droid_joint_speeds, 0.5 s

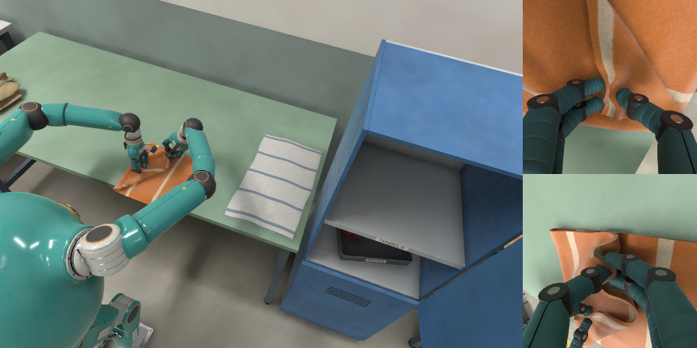R joints 95 47 -69 63 -68 66 -60, 631 -75 834, 1 54 -84, -1 -84 -54, 0, tips 0 -6 145, 12 2 147, -12 5 146. L joints 108 33 -82 79 -84 83 -101, 514 -5 827, -8 -1 -100, -98 -19 8, 13, tips 0 15 146, 12 -15 147, -12 -14 147. Torso joints 410. Base. Camera -159 -655 1911, 61 13 -79, 32 -94 9

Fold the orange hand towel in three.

[0.00, 0.00, 0.00, 0.00, 0.00, 0.00, 0.00, 1.00, 0.000, 0.000, 0.000, 0.000, 0.000, 0.000, 0.000, 0.000, 0.000, -0.01, 0.00, 0.01, 0.02, 0.02, 0.01, 0.01, 1.00, 0.000, -0.014, 0.001, 0.000, 0.013, 0.001, 0.000, 0.015, 0.001, 0.000, 0.000, 0.000, 0.000]
